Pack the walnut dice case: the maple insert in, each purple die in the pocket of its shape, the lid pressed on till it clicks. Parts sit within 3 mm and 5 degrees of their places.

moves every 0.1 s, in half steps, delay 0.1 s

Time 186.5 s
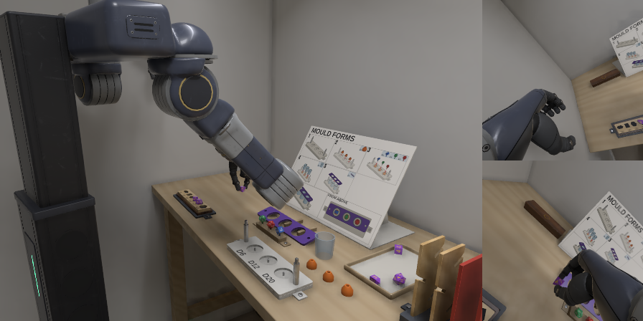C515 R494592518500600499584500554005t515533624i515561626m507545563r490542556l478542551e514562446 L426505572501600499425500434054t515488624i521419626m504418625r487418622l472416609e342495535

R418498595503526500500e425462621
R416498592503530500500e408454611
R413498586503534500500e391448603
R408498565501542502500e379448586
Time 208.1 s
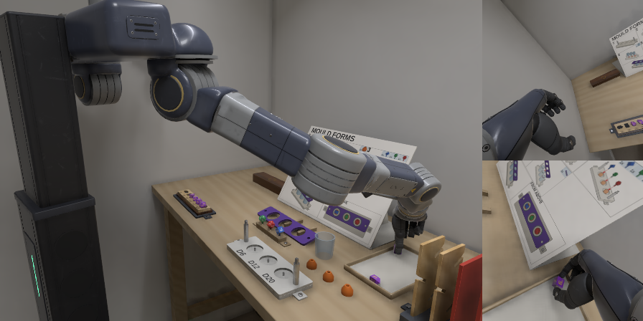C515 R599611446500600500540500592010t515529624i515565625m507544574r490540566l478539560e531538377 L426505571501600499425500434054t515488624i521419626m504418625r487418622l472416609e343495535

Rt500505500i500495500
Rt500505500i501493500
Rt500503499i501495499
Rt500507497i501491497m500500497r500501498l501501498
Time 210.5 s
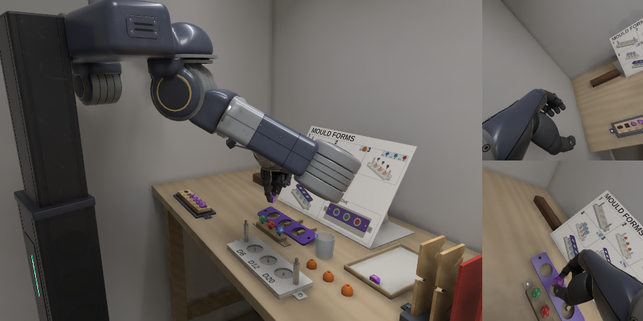C515 R515592493500600500556500583005t516533625i516561626m507545562r490543556l478542551e535547400 L426505571501600499425500434054t515488624i521419626m504418625r487418622l472416609e342495535

R404500581500518500500e484542655
R402500583500518500500e467532656
R401500581500520500500e452520653
R400500580500520500500e438510647
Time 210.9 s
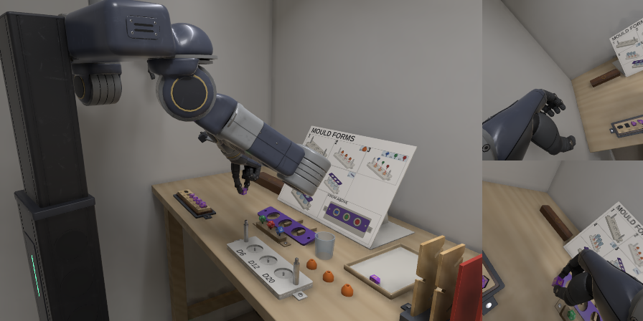C515 R494592511500600500568501574005t516533625i516561626m507545562r490543556l478542551e528554433 L426505572501600499425500434054t515488624i521419626m504418625r487418622l472416609e343495535

R400500580502520499500e425500637
R401498581502520499500e416490626
R401500581503520500500e405482614
R401504581501520502500e396476601
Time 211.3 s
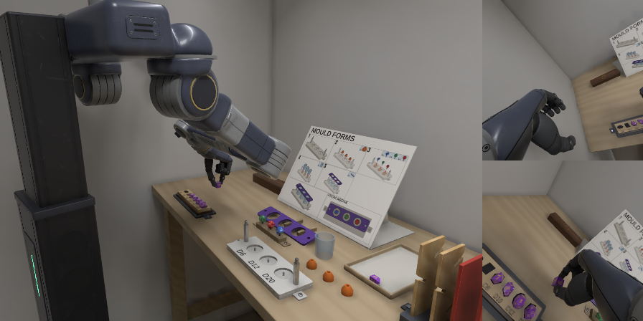C515 R472592529500600500579500562005t516533625i516561626m507545562r490543556l478542551e510553461 L426505572501600499425500434054t515488624i521419626m504418625r487418622l472416609e343495535

R401512578501520502500e388474587
R407526573503520500500e383472572
R422542563503516500500
R451552538503510500500
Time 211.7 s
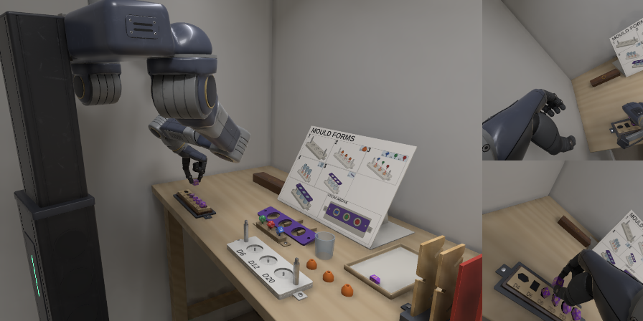C515 R452598545500600499587500549005t516533625i516561626m507545562r490543556l478542551e485547476 L426505572501600499425500434054t515488624i521419626m504418625r487418622l472416609e343495535

R479550515
R497530503
hold
hold
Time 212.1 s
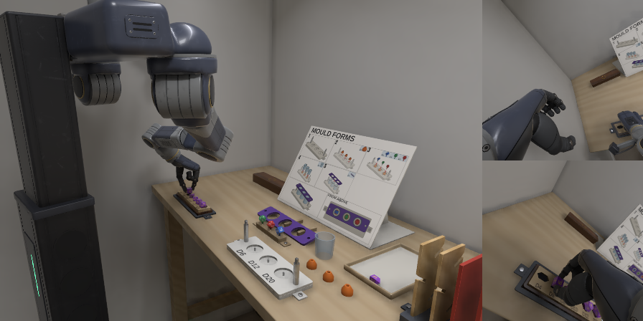C515 R450605547500600500588500547005t516533625i516561626m507545562r490543556l478542551e480548476 L426505571501600499425500434054t515488624i521419626m504418625r487418622l472416609e343495535

R499498498500500500500
hold
hold
R500500494
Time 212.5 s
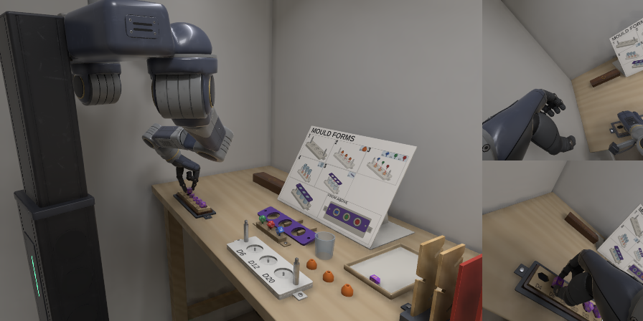C515 R449605547500600500588500547005t516533625i516561626m507545562r490543556l478542551e479548476 L426505572501600499425500434054t515488624i521419626m504418625r487418622l472416609e343495535

R501504492
R502508493
R500510497
R500508497
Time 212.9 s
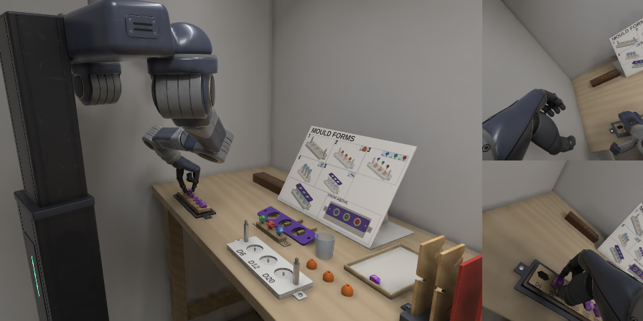C515 R450607546500600500588500547005t516533625i516561626m507545562r490543556l478542551e479549476 L426505571501600499425500434054t515488624i521419626m504418625r487418622l472416609e343495535

R500504497
R500502497
hold
hold
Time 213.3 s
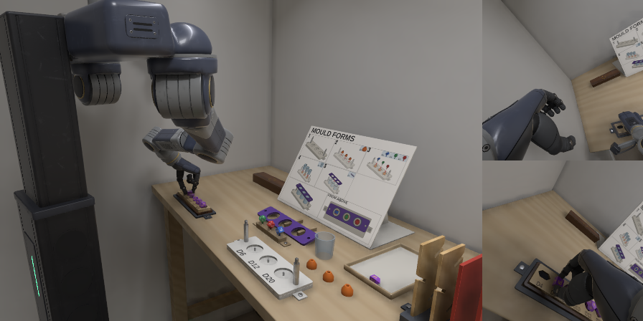C515 R450608546500600500588500547005t516533625i516561626m507545562r490543556l478542551e479549476 L426505572501600499425500434054t515488624i521419626m504418625r487418622l472416609e343495535

hold
Rt500505499i500495499
Rt500499500i500499500
Rt500498500i500501500
Rt500497500i500502500
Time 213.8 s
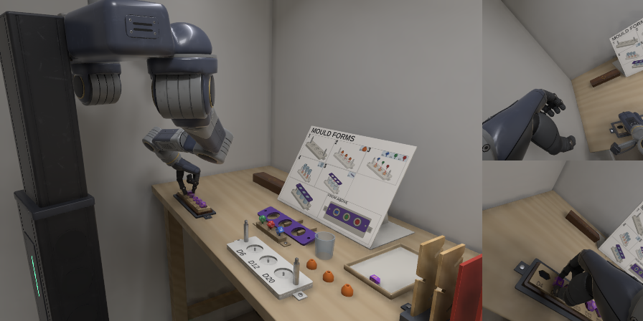C515 R450608546500600500588500547008t516531625i516562626m507545562r490543556l478542551e479549476 L426505572501600499425500434054t515488624i521419626m504418625r487418622l472416609e343495535

Rt500497500i500504500
Rt500496500i500505500m500500502r500499502l500499501
Rt500498500m500497504r501496503l500499503
Ri500501499m500499505r500499505l500499503
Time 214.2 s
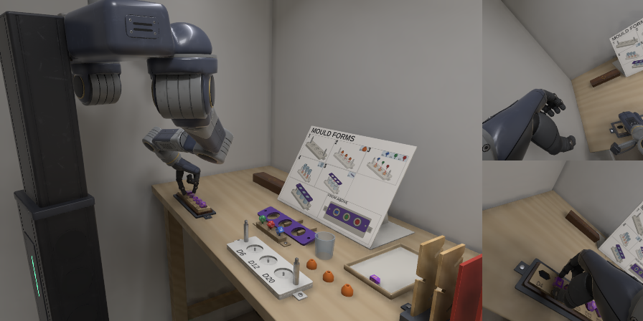C515 R450608546500600500588500547013t516527625i516567626m507544564r490541557l478541552e479549476 L426505572501600499425500434054t515488624i521419626m504418625r487418622l472416609e343495535

Ri499500499m500500506r500499504l501498506
Rt499500500m500500503r500501505
R504480492m500500502l500500503
R511444485i500499500m499500502r500500503l500500502
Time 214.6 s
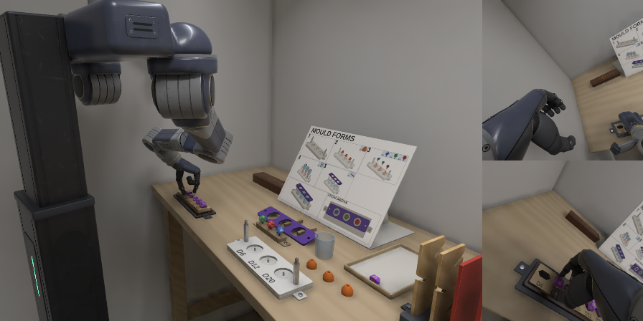C515 R450607546500600500588500547013t515527625i515567625m507544569r490541563l479539558e480549476 L426505572501600499425500434054t515488624i521419626m504418625r487418622l472416609e343495535

R533430464e554492493
R558444435m500500502e582508473
R575466413m500500502r500499501e592526451
R583482406m500500502e589532435
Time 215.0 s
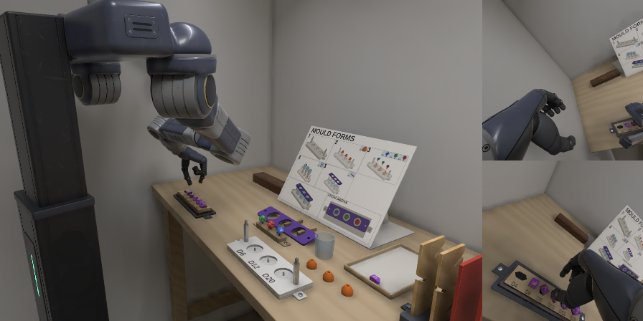C515 R461595534500600501588500547013t515527625i515567625m506543572r490540565l479539559e497551470 L426505572501600499425500434054t515488624i521419626m504418625r487418622l472416609e343495535

R585490405499502498500m500500502r500500501e582532423
R583496403m500500502e575530415
R583500403497502500500e570526407
R583502403e565522398
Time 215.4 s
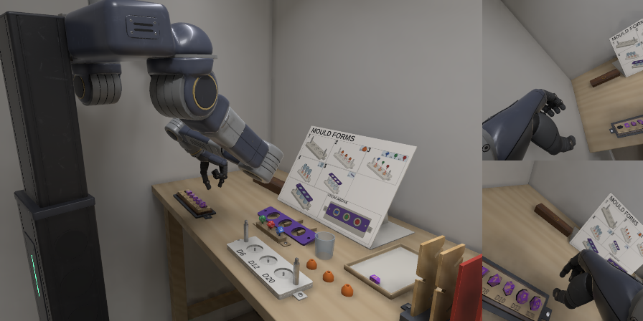C515 R480593514500600501589500546013t515527625i515566625m506543574r490540566l479539559e514558451 L426505571501600499425500434054t515488624i521419626m504418625r487418622l472416609e343495535

R583502403e559514390
R583500403e552506382
R585500405500502500500e546496375
R585500405e538486366
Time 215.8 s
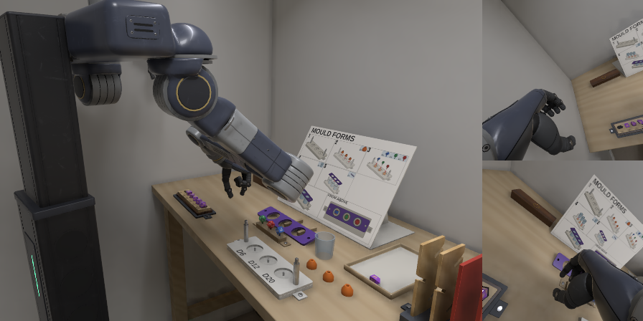C515 R499593495500600501589500546013t515527625i515566625m506543574r490540566l479539559e527559425 L426505571501600499425500434054t515488624i521419626m504418625r487418622l472416609e343495535

R583500403497502500500e530474362
R582500405497502500500e519460358
R583500406e506448356
R585500405e491438353
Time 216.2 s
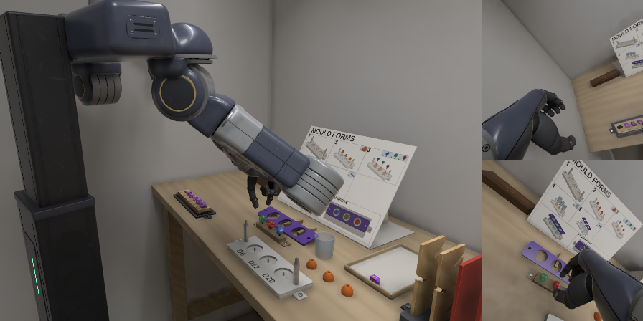C515 R517594475500600500589500545013t515527625i515566625m506543574r490540566l479539559e531551394 L426505571501600499425500434054t515488624i521419626m504418625r487418622l472416609e342495535

R583500403500502500500e474430357
R583498406e460426369
R583498406500502500500e447426385
R583500406e442424400
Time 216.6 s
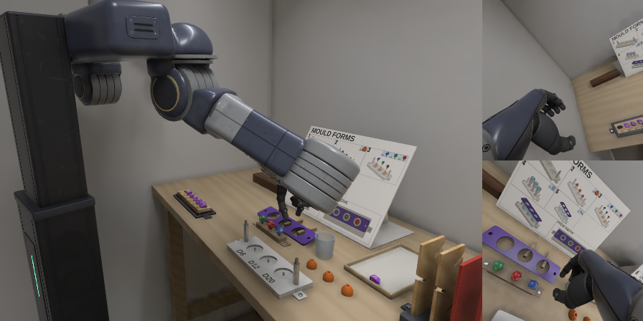C515 R536594455500600500590500544013t515527625i515566625m506543574r490540566l479539559e524535365 L426505571501600499425500434054t515488624i521419626m504418625r487418622l472416609e343495535

R583500406500502500500e442426418
R583498406e447428440
R583500406e454430455
R583504406e464438470
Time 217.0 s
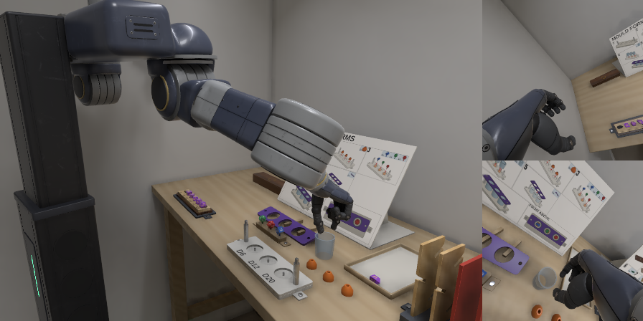C515 R555594435499600500590501543013t515527625i515566625m506543574r490540566l479539559e512519350 L426504571501600499425500434054t515488624i521419626m504418625r487418622l472416609e343495535

R580514409500502500500e480446483
R577524414e496456495
R561536433e503482500
R533548462e501522502
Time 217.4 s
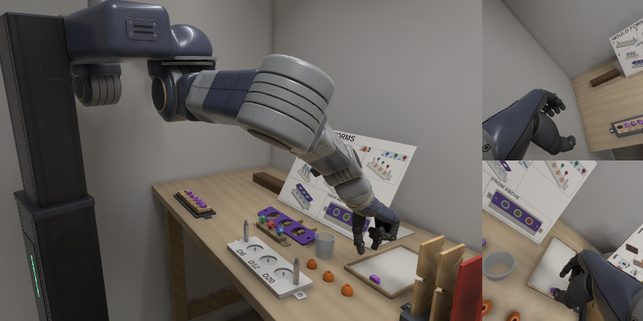C515 R572599417499600500590501543013t515527625i515566625m506543574r490540566l479539559e511510348 L426504571501600499425500434054t515488624i521419626m504418625r487418622l472416609e343495536

R510544484e501532502
R500520494e498522501
Re500506500
hold
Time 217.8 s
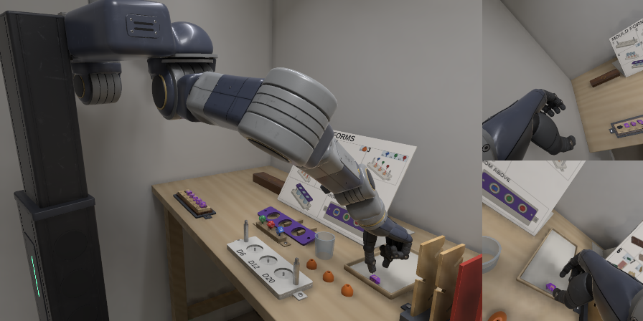C515 R573605415499600500590501543013t515527625i515566625m506543574r490540566l479539559e511514348 L426504571501600499425500434054t515488624i521419626m504418625r487418622l472416609e342495535

hold
hold
hold
R497500500
R496500501
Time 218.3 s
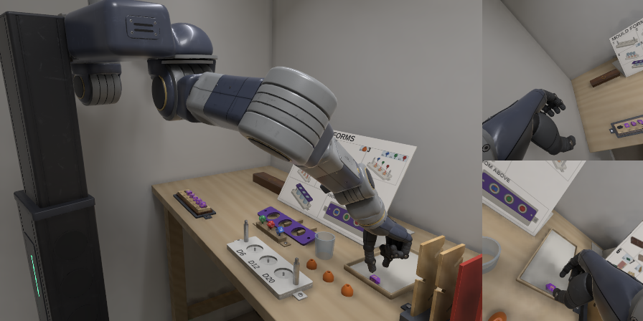C515 R573605415499600500590501543013t515527625i515566625m506543574r490540566l479539559e511514348 L426505571501600499425500434054t515488624i521419626m504418625r487418622l472416609e343495535

hold
R498498501
hold
hold
R499510498
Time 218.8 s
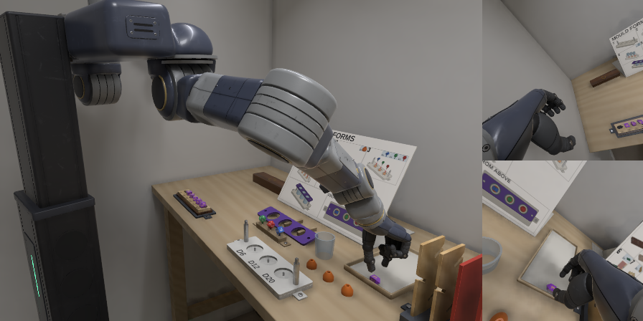C515 R573605416499600500590501543013t515527625i515566625m506543574r490540566l479539559e511515348 L426505571501600499425500434054t515488624i521419626m504418625r487418622l472416609e343495535

R500520500502498499500
R500522500
R500518497
R499510498
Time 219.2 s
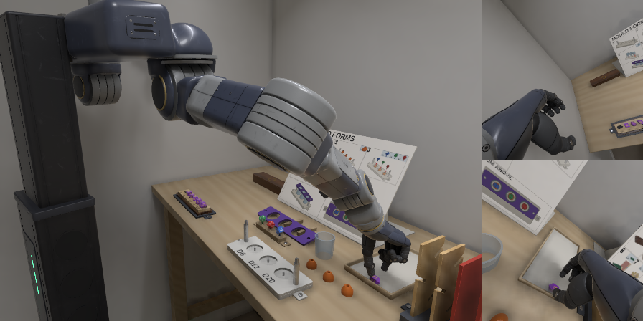C515 R573609416500600501590500543013t515527625i515566625m506543574r490540566l479539559e511519349 L426505571501600499425500434054t515488624i521419626m504418625r487418622l472416609e343495535

R499504498
R500502500
hold
R503500500
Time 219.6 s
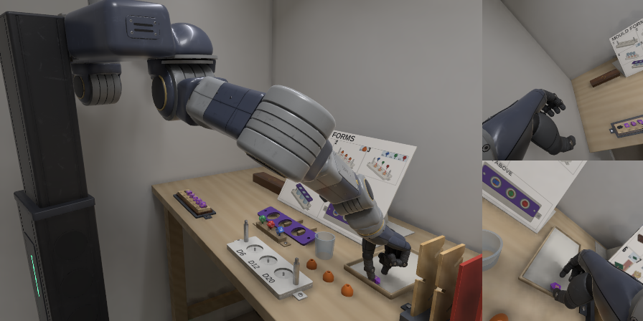C515 R574610416500600500590500543013t515527625i515566625m506543574r490540566l479539559e511519349 L426505571501600499425500434054t515488624i521419626m504418625r487418622l472416609e343495535

R504500502
R504502502
R504504502
R505504503
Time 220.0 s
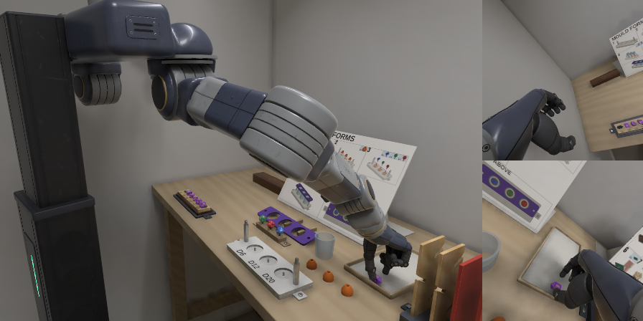C515 R575611416500600500590500543013t515527625i515566625m506543574r490540566l479539559e512520350 L426505571501600499425500434054t515488624i521419626m504418625r487418622l472416609e343495535

R507504502
R507502502
R507500502
R500500500
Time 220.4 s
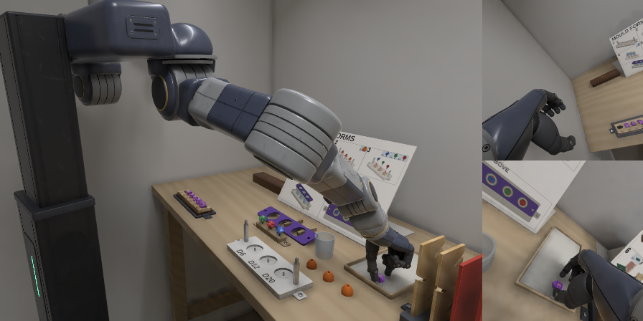C515 R577612417500600500590500543013t515527625i515566625m506543574r490540566l479539559e513520351 L426505571501600499425500434054t515488624i521419626m504418625r487418622l472416609e343495535

R495498497
R492498496
hold
hold
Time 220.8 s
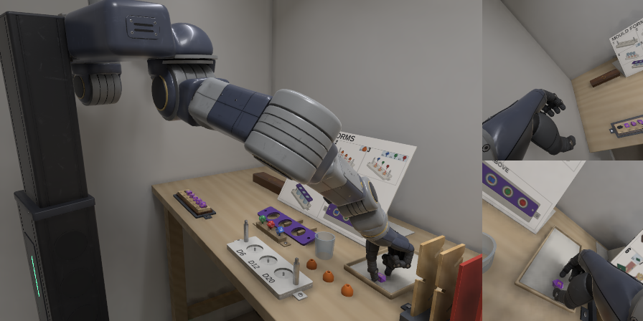C515 R576612417500600500590500543013t515527625i515566625m506543574r490540566l479539559e512521350 L426505571501600499425500434054t515488624i521419626m504418625r487418622l472416609e343495535

hold
Rt500506499i500496500
hold
Rt500506500i500495500
Ri500495500
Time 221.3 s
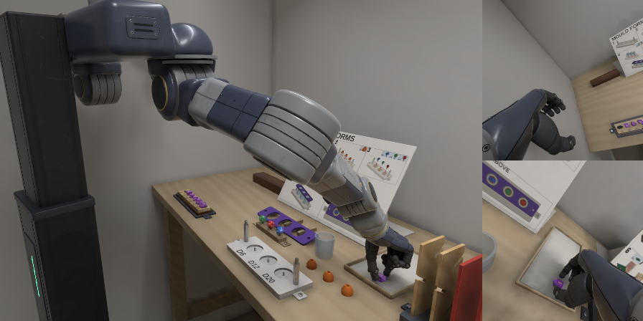C515 R576612417500600500590500543006t515532624i515563625m506543574r490540566l479539559e512521350 L426505571501600499425500434054t515488624i521419626m504418625r487418622l472416609e343495535

Rt500503500i500495500
Rt500505500i501495500
Rt500502499i500498499
Rt501506498i501494498m500500499r500500499l500500499
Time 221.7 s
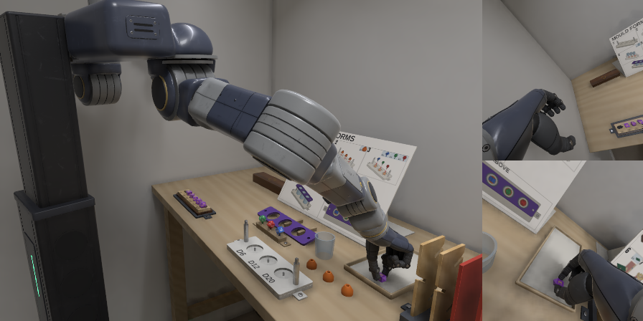C515 R576612417500600500590500543002t515534625i516559626m506543574r490540566l479539559e512521350 L426505571501600499425500434054t515488624i521419626m504418625r487418622l472416609e343495535

Rt501509497i501491497m500500497r500500497l501500497
hold
R497478503m500500497r500500497l501501497e506478500
R492442506m500500497r500500497e506446498
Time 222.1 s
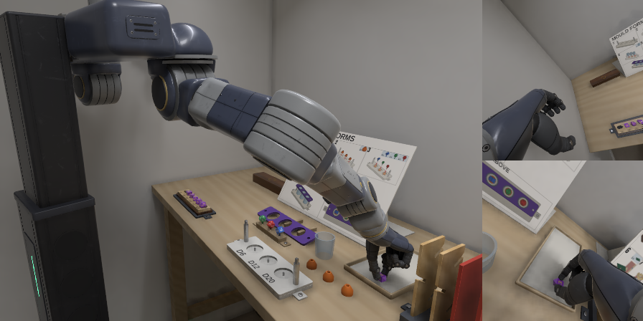C515 R576611417500600500590500543001t515535624i516558625m506543572r490540563l479539557e513519350 L426505571501600499425500434054t515488624i521419626m504418625r487418622l472416609e343495535

R475420523m500500497r500500497l500500498
R450422550m500500497r500500497l500500498
R430442572
R422464584500498500500m500500497r500501497l500501498e515528511
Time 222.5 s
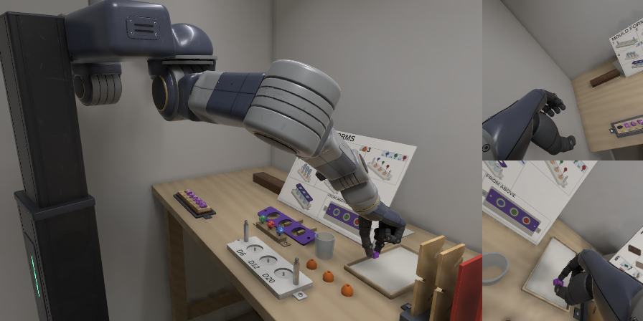C515 R568596425500600500590500543001t515535624i516558625m507544568r490540560l479540554e512513349 L426505571501600499425500434054t515488624i521419626m504418625r487418622l472416609e343495535

R419482590e532546528
R417492591m500500497l500501498e542560540
R416498592m500500497r499501499e552564553
R414500591e561564572
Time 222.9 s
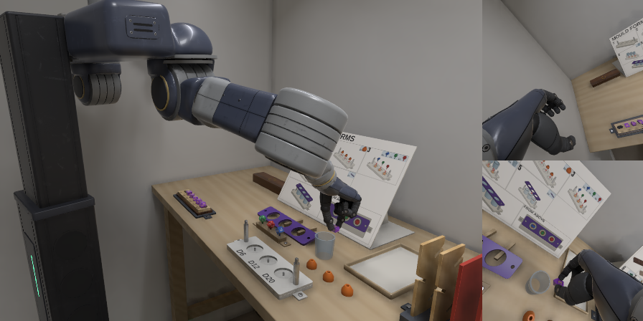C515 R550592444500600500590500544001t515535624i516558625m507544565r490541557l479541552e520525357 L426505571501600499425500434054t515488624i521419626m504418625r487418622l472416609e343495536

R414500591498498501500e563568590
R414500591m500501499r500501499l500501500e560570609
R414500591e553568625
R416500589e541564638
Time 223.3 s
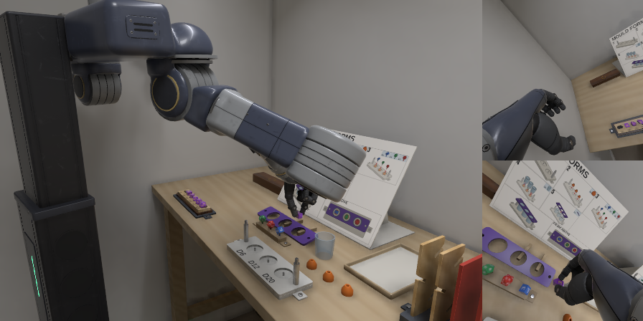C515 R531592464500600500589500545001t515535624i516558625m507545563r490542556l478542551e532540380 L426505571501600499425500434054t515488624i521419626m504418625r487418622l472416609e343495535

R416500589e525560647
R414500591e507554651
R413500589500498500500e490544650
R413500589e475534644
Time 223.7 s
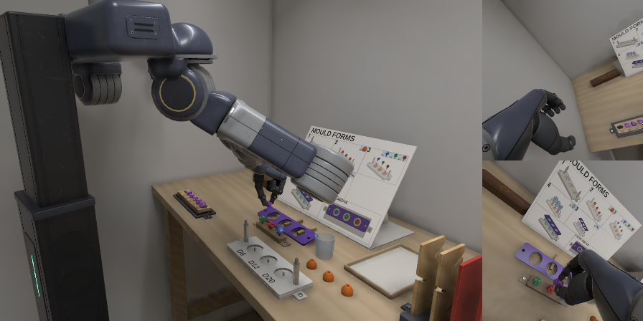C515 R512592484500600500589501545002t515535624i516558625m507545563r490542556l478542551e534552413 L426505571501600499425500434054t515488624i521419626m504418625r487418622l472416609e343495535

R414500591e464524637
R414498591502498499500e456512631
R415498588e447504623
R415498588e442496614
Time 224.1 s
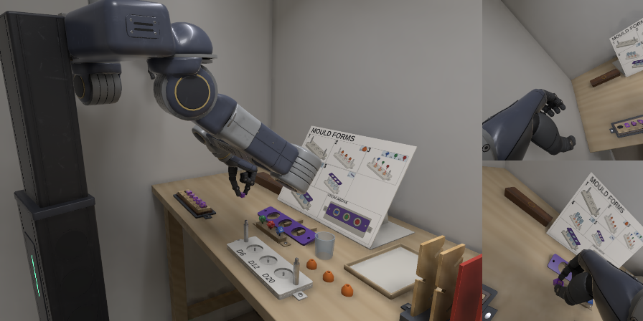C515 R494592504500600499589500545002t515535624i516558625m507545563r490542556l478542551e524555442 L426505572501600499425500434054t515488624i521419626m504418625r487418622l472416609e342495535

R416500589e436486607
R414498591501498502500e431480598
R414498591e423476589
R415500588e417472581
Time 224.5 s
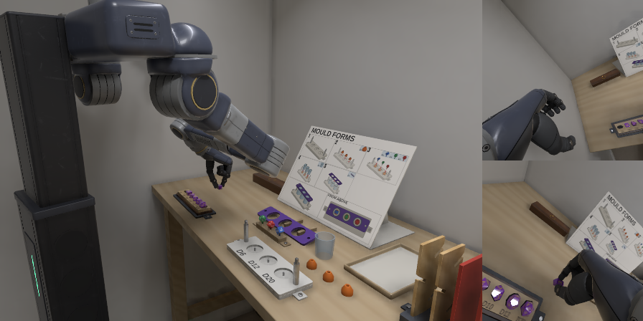C515 R475592524500600499589500546002t515535624i516558625m507545563r490542556l478542551e507551464 L426505572501600499425500434054t515488624i521419626m504418625r487418622l472416609e343495535

R416502589503498500500e412468572
R416506589503496500500e404464566
R420516586e399466554
R428528576e395470539
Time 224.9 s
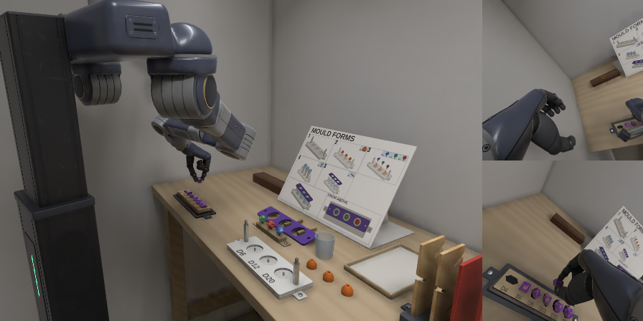C515 R456594543500600499588500547002t515535624i516558625m507545563r490542556l478542551e486544478 L426505572501600499425500434054t515488624i521419626m504418625r487418622l472416609e343495535

R442540562
R467550536
R489546515
R501524504
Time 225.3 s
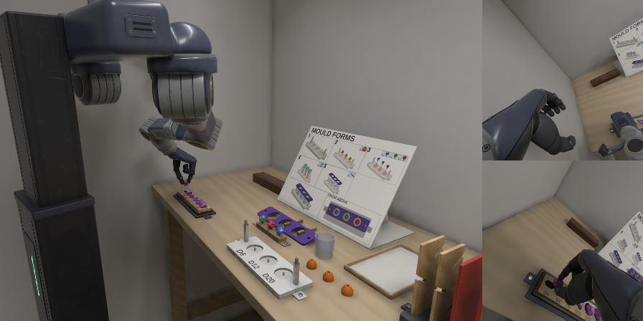C515 R445605554500600499588500547002t515535624i516558625m507545563r490542556l478542551e470542480 L426505572501600499425500434054t515488624i521419626m504418625r487418622l472416609e343495535

hold
R503500497
hold
hold
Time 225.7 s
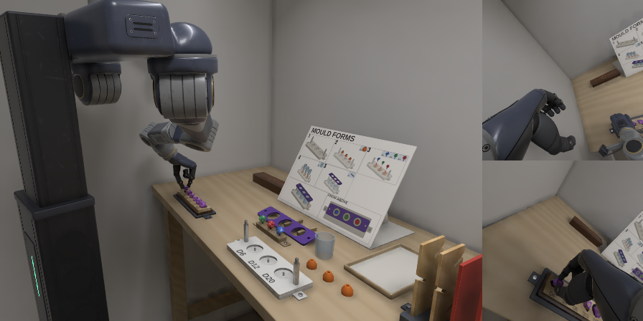C515 R445606554500600500588500547002t515535624i516558625m507545563r490542556l478542551e470542480 L426505571501600499425500434054t515488624i521419626m504418625r487418622l472416609e343495535

R500500497
R500504497
R500508497
R500510497
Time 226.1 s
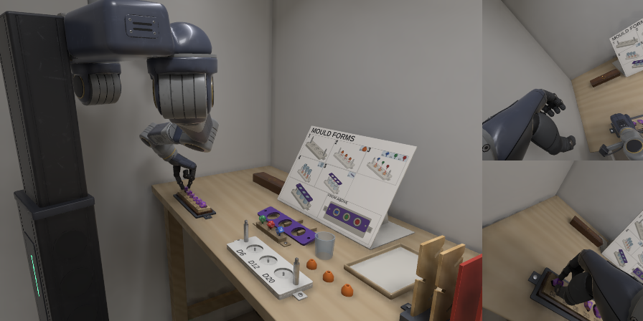C515 R445606554500600500588500547002t515535624i516558625m507545563r490542556l478542551e469542480 L426505572501600499425500434054t515488624i521419626m504418625r487418622l472416609e343495535

R500508497
hold
R499500496
hold
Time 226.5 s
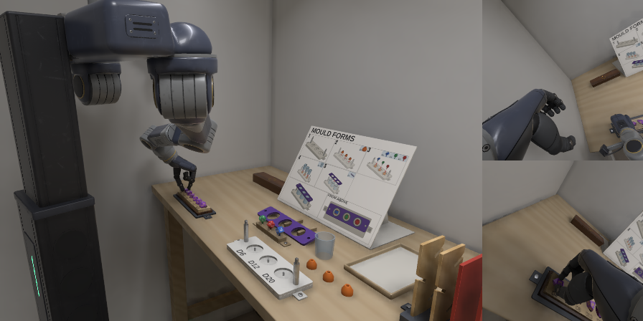C515 R445608555500600500588500547002t515535624i516558625m507545563r490542556l478542551e469543480 L426505572501600499425500434054t515488624i521419626m504418625r487418622l472416609e343495535

hold
hold
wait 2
R502498496
hold
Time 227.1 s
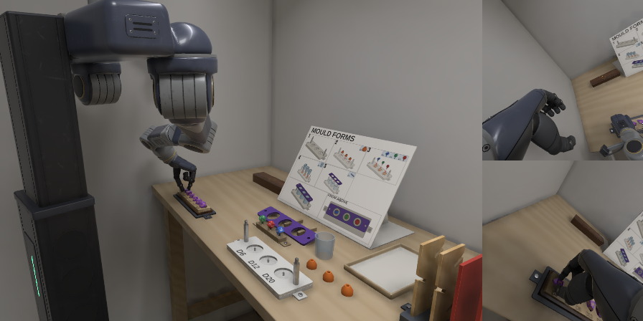C515 R445608554500600500588500547002t515535624i516558625m507545563r490542556l478542551e469543480 L426505572501600499425500434054t515488624i521419626m504418625r487418622l472416609e343495535

hold
Rt502508498i501493498
Rt501503499i501497499
Rt500499500i500501500
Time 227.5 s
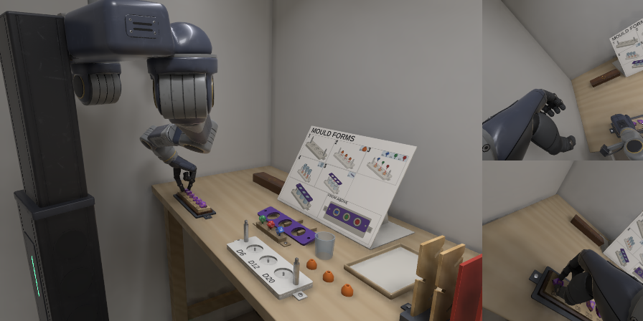C515 R445608554500600500588500547002t515535624i516558626m507545563r490542556l478542551e469543479 L426505572501600499425500434054t515488624i521419626m504418625r487418622l472416609e343495535

Rt500498500i500502500
Rt499497500i499503500
Rt500496500i499503500
Rt500497500i499503500m500500502r500499502l500499501
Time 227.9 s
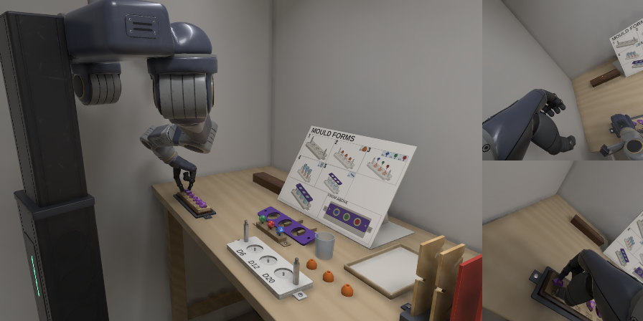C515 R445608554500600500588500547006t515532624i515561626m507545563r490542556l478542551e469543479 L426505572501600499425500434054t515488624i521419626m504418625r487418622l472416609e343495535

Ri500502500m500499505r500499504l500498503
R502496496m500497506r500499503l501498506
R521472490m500499506r500499506l500499504
R543444482l500500502
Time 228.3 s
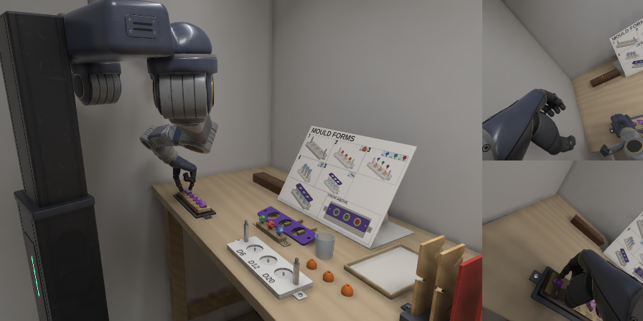C515 R446607554500600500588500547008t515530624i515564626m507543568r490541560l478540556e472543479 L426505572501600499425500434054t515488624i521419626m504418625r487418622l472416609e343495535

R560444478m499501504r500499504l500500502
R564460477m499501503r500500502e572498489
R543480482m500500502r500500502
R515492493m500500502l501500501
